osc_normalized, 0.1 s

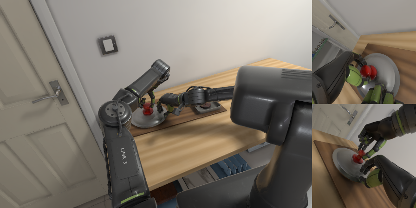R 585 44 37, 36 24 -90, 73 53 43, 11, tips 15 34 124, 24 60 125, 6 60 125, -10 41 66, -22 39 59. L 621 116 78, 0 -1 -100, -55 -84 1, 39, tips 15 -20 124, 24 -74 125, 6 -74 126, -10 -40 66, -21 -39 60. Base. Camera -75 172 531, 83 -12 -55, -23 -96 -14

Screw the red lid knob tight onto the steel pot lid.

[0.001, -0.004, 0.000, 0.000, 0.000, 0.000, 0.42, 0.000, 0.000, 0.000, 0.000, 0.000, 0.000, 0.000, 0.000, 0.000, 0.000, 0.000, 0.000, 0.000, 0.000, 0.000, 0.000, -0.002, 0.002, 0.002, -0.009, 0.044, 0.27, 0.000, 0.018, 0.000, 0.000, 0.007, 0.000, 0.000, 0.014, 0.000, 0.000, 0.000, 0.000, 0.000, 0.000, 0.000, 0.000, 0.000, 0.000]
